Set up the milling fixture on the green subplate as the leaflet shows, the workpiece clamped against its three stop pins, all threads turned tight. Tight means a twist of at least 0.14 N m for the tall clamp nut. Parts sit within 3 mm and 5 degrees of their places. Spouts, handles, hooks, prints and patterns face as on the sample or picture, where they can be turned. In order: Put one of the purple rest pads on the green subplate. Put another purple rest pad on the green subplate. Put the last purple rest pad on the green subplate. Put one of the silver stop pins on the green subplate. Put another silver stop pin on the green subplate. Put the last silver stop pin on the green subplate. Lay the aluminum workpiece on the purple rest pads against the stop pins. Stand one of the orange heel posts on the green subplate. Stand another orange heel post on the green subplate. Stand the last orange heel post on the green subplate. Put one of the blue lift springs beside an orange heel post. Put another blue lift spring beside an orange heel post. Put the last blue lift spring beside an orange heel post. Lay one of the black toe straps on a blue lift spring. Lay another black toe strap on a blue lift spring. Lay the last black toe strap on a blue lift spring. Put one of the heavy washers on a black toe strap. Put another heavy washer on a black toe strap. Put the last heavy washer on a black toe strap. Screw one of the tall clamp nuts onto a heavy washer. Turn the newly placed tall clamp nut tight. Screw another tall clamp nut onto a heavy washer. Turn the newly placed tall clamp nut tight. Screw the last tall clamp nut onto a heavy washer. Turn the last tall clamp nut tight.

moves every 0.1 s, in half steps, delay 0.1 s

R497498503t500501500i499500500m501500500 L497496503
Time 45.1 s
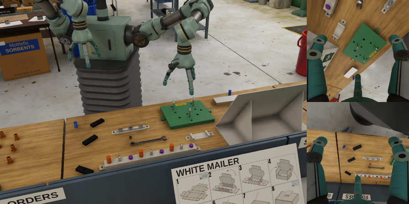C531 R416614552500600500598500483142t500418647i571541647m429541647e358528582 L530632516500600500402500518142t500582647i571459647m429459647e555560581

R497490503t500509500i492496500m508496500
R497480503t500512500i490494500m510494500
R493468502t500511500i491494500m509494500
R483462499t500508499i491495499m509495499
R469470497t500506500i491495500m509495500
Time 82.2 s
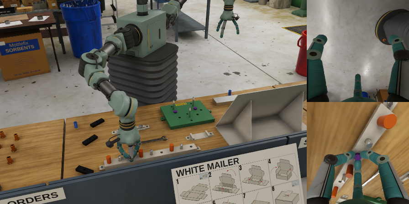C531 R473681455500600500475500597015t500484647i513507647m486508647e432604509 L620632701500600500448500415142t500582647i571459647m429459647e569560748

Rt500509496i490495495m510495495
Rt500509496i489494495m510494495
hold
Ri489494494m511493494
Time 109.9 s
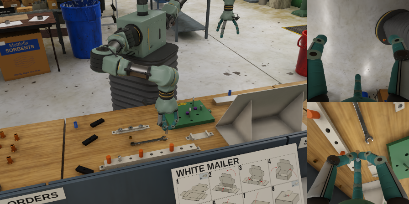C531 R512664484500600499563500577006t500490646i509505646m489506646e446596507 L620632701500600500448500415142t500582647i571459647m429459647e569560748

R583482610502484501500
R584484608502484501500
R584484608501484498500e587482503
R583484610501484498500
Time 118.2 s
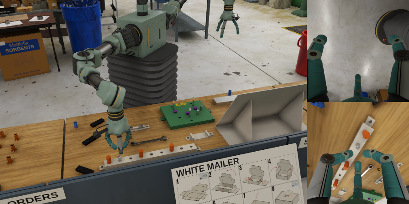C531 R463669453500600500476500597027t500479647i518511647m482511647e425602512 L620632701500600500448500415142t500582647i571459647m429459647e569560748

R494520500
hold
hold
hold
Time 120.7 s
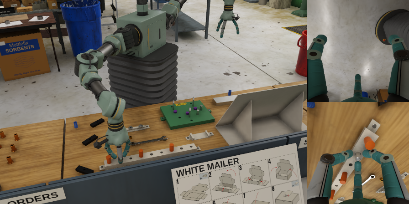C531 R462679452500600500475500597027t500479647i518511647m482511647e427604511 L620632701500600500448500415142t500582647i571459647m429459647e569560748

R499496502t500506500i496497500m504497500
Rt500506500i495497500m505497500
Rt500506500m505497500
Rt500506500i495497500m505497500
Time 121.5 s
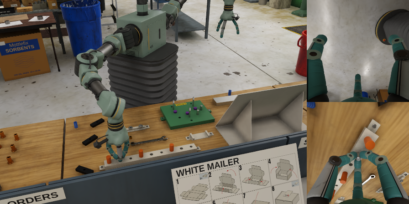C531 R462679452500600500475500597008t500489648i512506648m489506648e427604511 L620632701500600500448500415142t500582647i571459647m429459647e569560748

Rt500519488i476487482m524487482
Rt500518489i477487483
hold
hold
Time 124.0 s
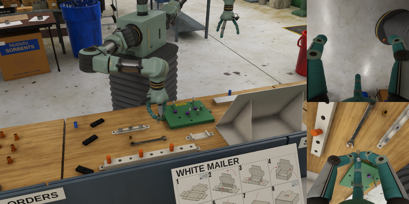C531 R504662499500600500475500597006t500491646i510506646m490505646e434597509 L620632701500600500448500415142t500582647i571459647m429459647e569560748

R586484599
R580484594
R572488588
R561494573
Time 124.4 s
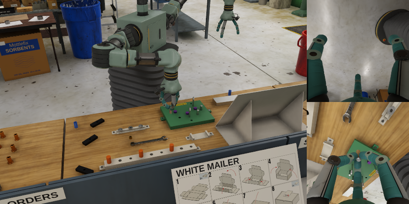C531 R517660513500600500475500597006t500491646i510506646m490505646e449592507 L620632701500600500448500415142t500582647i571459647m429459647e569560748

R550504558
R533520538
R519538524500500500500
R507556511
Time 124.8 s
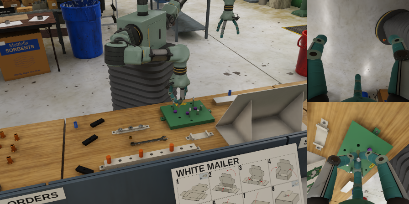C531 R528660526500600500475500597006t500491646i510506646m490505646e461591507 L620632701500600500448500415142t500582647i571459647m429459647e569560748

R502566504
R497564500
R497552500
R497530500
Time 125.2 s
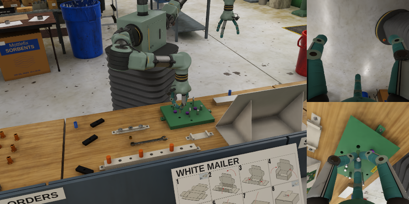C531 R529670528500600500475500597006t500491646i510506646m490505646e464596506 L620632701500600500448500415142t500582647i571459647m429459647e568560748

R497512500
hold
hold
hold
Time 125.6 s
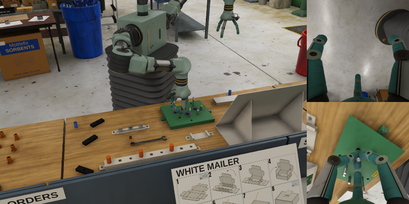C531 R529674528500600500475500597006t500491646i510506646m490505646e464598506 L620632701500600500448500415142t500582647i571459647m429459647e568560748

hold
R498498499
R497498497
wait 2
R497498500t500516491i476488483m525489483
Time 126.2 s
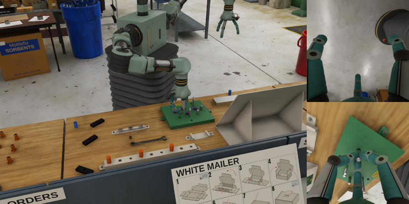C531 R529674527500600500475500597006t500491646i510506646m490505646e464598506 L620632701500600500448500415142t500582647i571459647m429459647e568560748

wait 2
R499504502
R497508503
R497514503
R497514500
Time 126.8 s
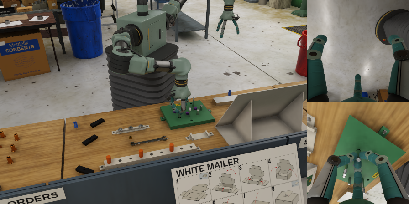C531 R529675528500600500475500597006t500491646i510506646m490505646e464598506 L620632701500600500448500415142t500582647i571459647m429459647e569560748

R497518500
R497520500
R497524500
R497524497
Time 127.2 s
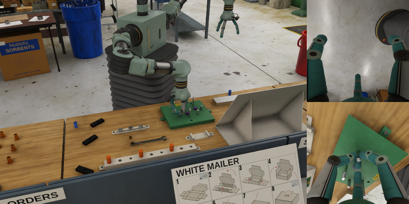C531 R529678528500600500475500597005t500491646i510506646m490505646e464600506 L620632701500600500448500415142t500582647i571459647m429459647e569560748

R497520497
hold
hold
R496504499t500512494i481491488m519492488e503496500
R496500499t500504498i493497497m507497497
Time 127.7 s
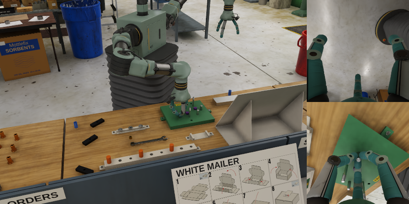C531 R529679527500600500475500597005t500491646i511506646m490505646e465601506 L620632701500600500448500415142t500582647i571459647m429459647e569560748

R496498499t500499500i501500500m499500500
Rt500498500i502501500m499501500
Rt500497500i502501500m498501500
R497496500t500496500i503502500m497502500
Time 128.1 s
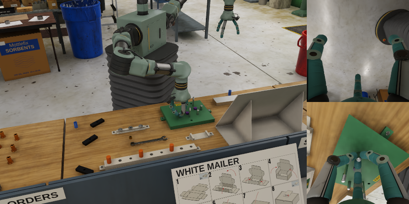C531 R529679527500600500475500597009t500490646i512507646m489506647e465600506 L620632701500600500448500415142t500582647i571459647m429459647e569560748

R496486502t500487500i511506500m489506499
R499472502t500479500i517510500m482511499
R499450502t500474500i522513500m478513500
R499432502t500472500i524514500m476514500
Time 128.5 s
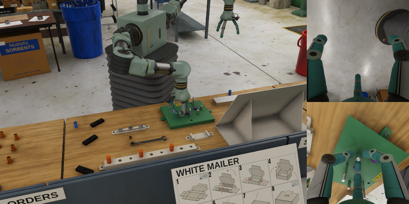C531 R529678527500600500475500597031t500477646i521512646m480511646e465599506 L620632701500600500448500415142t500582647i571459647m429459647e569560748

R497420500t500473500i524514500m477513500
R497418500t500482500i516509500
R497432500
R499448502m496502500
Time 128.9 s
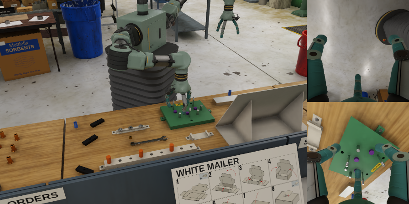C531 R529666527500600500475500597093t500445647i547527647m454527646e463594506 L620632701500600500448500415142t500582647i571459647m429459647e569560748

R499470502
hold
hold
hold
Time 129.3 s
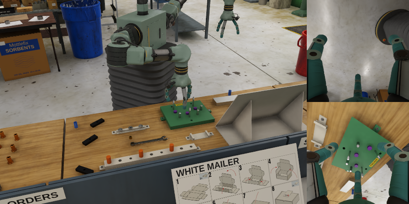C531 R529660528500600500475500597099t500442646i550529647m450529646e462591507 L620632701500600500448500415142t500582647i571459647m429459647e569560748

B500500501
R497498500 B496501511
B489502528
B483504547
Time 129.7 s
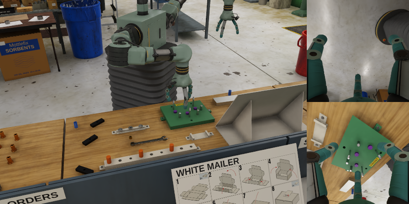C531 R531660528500600500473500596099t500442646i550529647m450529646e463591507 L619632704500600500449500414142t500582647i571459647m429459647e568559749

B479505556
B479505555
B483504544
B491502526
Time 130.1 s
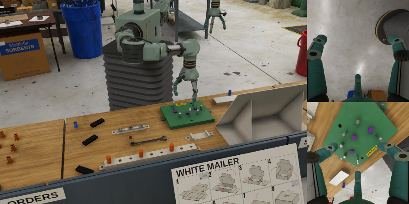C531 R540659542500600500461500592099t500442646i550529647m450529646e477591511 L604632728500600500461500408142t500582647i571459647m429459647e546560767

hold
hold
hold
hold
